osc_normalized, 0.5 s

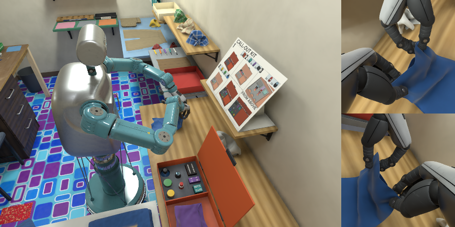R 534 1 94, -3 4 -100, 87 50 -1, 0, tips 17 45 122, 23 56 124, 4 55 124. L 536 91 82, -8 -12 -99, -85 53 1, 0, tips 16 -42 123, 20 -57 125, 4 -57 124. Base. Camera 234 -949 1012, 17 73 -66, 97 -23 0

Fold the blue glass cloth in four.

[-0.207, 0.016, 0.039, 0.030, -0.073, 0.002, 1.00, 0.000, 0.000, 0.000, 0.000, 0.000, 0.000, 0.000, 0.000, 0.000, -0.176, 0.023, 0.057, 0.012, -0.086, -0.044, 1.00, 0.000, 0.000, 0.000, 0.000, 0.000, 0.000, 0.000, 0.000, 0.000, 0.000, 0.000, 0.000]
